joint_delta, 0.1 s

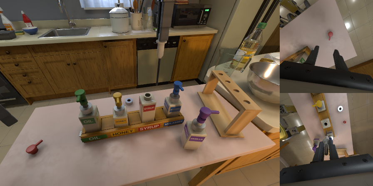R joints 139 28 -109 85 -49 101 -33, 414 -135 352, 0 -1 -100, 100 -7 0, 15. L joints 135 62 -124 114 -69 88 4, 381 281 186, 0 0 -100, 68 73 0, 44. Torso joints 401. Base. Camera 123 -17 424, 75 -16 -64, -21 -98 0

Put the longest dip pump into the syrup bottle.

R478483503521495459509496 L434557501518426477507500 B500500500
